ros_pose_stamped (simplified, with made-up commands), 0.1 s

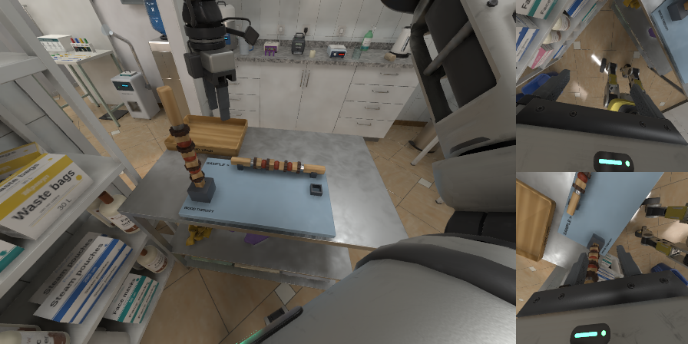R 499 -123 353, 1 1 -100, -99 -16 -1, 52. L 299 271 421, 0 0 -100, 0 -100 0, 110. Head -26 47. Camera 112 -36 545, 62 -30 -73, -44 -90 0
right_pose: {position: {x: 0.4988, y: -0.1225, z: 0.3533}, orientation: {x: -0.760, y: 0.650, z: -0.001, w: 0.004}}
right_gripper: {position: 0.0519}
left_pose: {position: {x: 0.2990, y: 0.2710, z: 0.4213}, orientation: {x: 1.000, y: 0.000, z: 0.000, w: 0.000}}
left_gripper: {position: 0.1100}
head: {pan: -0.456, tilt: 0.812}

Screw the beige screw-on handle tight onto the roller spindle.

right_pose: {position: {x: 0.4704, y: -0.1463, z: 0.3533}, orientation: {x: -0.760, y: 0.650, z: 0.000, w: 0.001}}
left_pose: {position: {x: 0.2989, y: 0.2713, z: 0.4213}, orientation: {x: 1.000, y: 0.000, z: 0.000, w: 0.000}}
